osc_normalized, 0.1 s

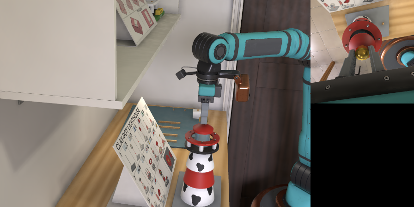R 320 622 1074, 1 0 -100, 44 -90 0, 28. Camera -151 1630 1557, 51 -78 -37, -83 -56 3

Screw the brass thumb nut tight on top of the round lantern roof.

[0.000, 0.000, 0.000, -0.001, 0.002, -0.313, 0.98]
